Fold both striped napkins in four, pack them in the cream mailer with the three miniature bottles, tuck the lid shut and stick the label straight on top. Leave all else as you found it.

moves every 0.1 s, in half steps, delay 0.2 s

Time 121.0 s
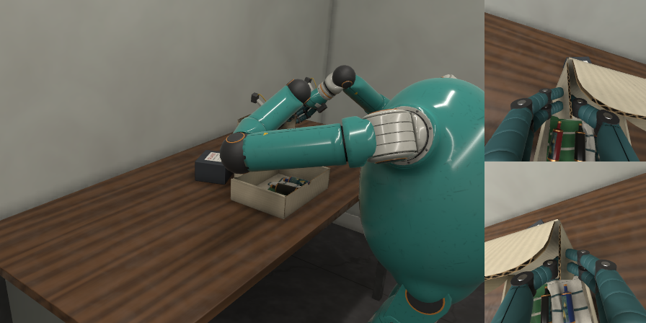C522 R545622645441570539572523566000t500492645i512508647m488509647e634618657 L510621598447571547545476586000t500507645i512490646m488491646e501601510

Rt500506498i500494498m500494498 Lt500495498i500505499m500505499
Rt500502499i500498499m500498499 L504500504t500498499i500502499m500502499
Rt500499500i500501500m500501500 Lt500501500i500499500m500499500
Rt500498500i500502500m500502500 Lt500502500i500498500m500498500
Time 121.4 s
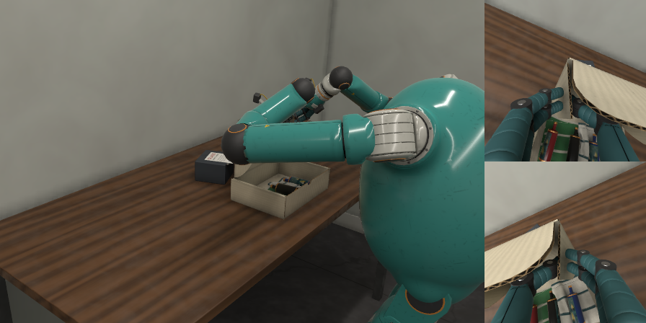C522 R545622644443571542575525561001t500491646i512508647m488510647e632616658 L510621599445570545540475588001t500508645i512490646m488490646e501599513

Rt500497500i500503500m500503500 Lt500503500i500497500m500497500
Rt500496500i500504500m500503500 Lt500505500i500496500m500497500
Rt500489500i500512499m500511499 Lt500514500i500488500m500488499
Rt500486499i500517498m500516498 Lt500515500i500484499m500485499
Rt500489500i500514499m500515498 Li500488500m500486499
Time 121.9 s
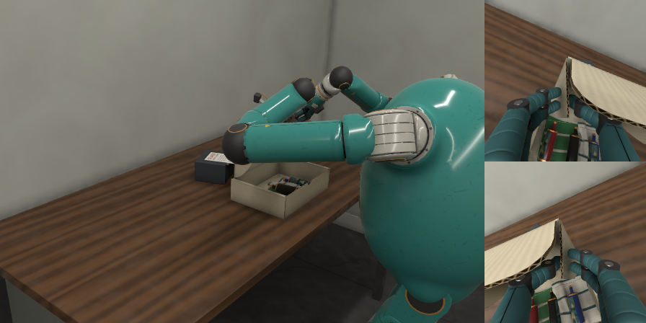C522 R544622644443571541575525561010t500487646i512513647m488515648e632616658 L511621599445571545540475588011t500512645i512485646m488484647e501599513

Rt500494500i500506500m500510499 Li500497500m500491499
Ri500500501m500505499
Rm500501500 Lm500499500
Ri500498500m500498500 Li500502500m500502500
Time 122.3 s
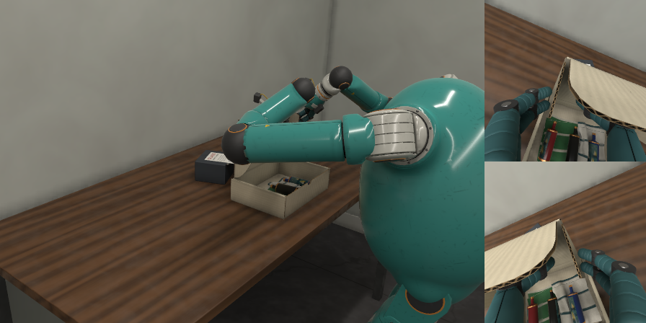C522 R544622644443571541575525562038t500475646i512527646m488533646e632616658 L511621599445571545541475588038t500525645i512473646m488467646e501599513

Rm500496500 Lm500504500
R500498500m500494500 Lm500505500
R504494496501496499500m500493500e507488507 L504496496500504500500i500502500m500506501e496490493
R512486492501490499500m500493500e518474513 L509488489499510501500m500506501e491474487
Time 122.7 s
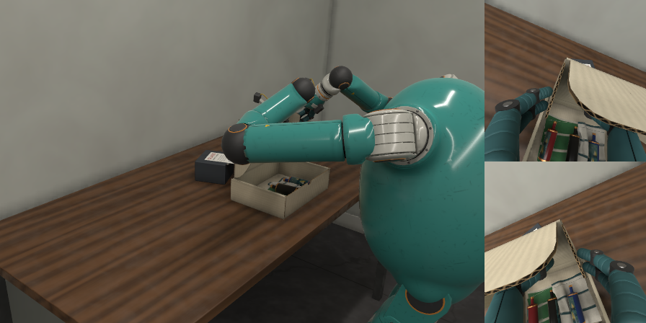C522 R544622644443571541575525562038t500474646i512526647m488533646e632616658 L511621599445571545541475588038t500526645i512474646m488467646e501599513

R525474488503482497500m500492500e533460521 L518474481497516503500m500506500e487458477
R537466484502476496500e543462520 L525466471494522500500m500506500e486462470
R553476492489480494500m500493500e560474515 L530470456492518488500m500506499e487474466
R569496504469488490500t500495500i500504500m500499500e582490509 L530484445486508473500t500505500i500495500m500500499
